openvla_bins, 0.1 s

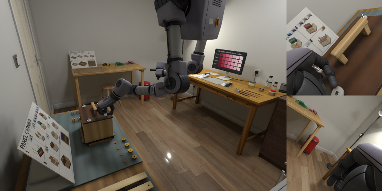R 145 -172 1533, 2 75 66, 8 -66 75, 12, tips 15 34 124, 22 60 125, 5 61 126, -11 40 66, -27 38 60. L -228 121 944, -6 92 39, 99 1 12, 7, tips 15 -30 108, 22 -59 110, 5 -45 63, -12 -42 56, -28 -40 52. Base. Camera 669, 2 -92 -39

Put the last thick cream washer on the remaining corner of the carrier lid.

128 128 128 128 128 128 32 128 128 128 128 128 128 128 128 128 128 128 128 128 128 128 128 130 129 128 128 128 0 128 128 128 128 128 128 128 128 128 128 128 128 128 128 128 128 128 128
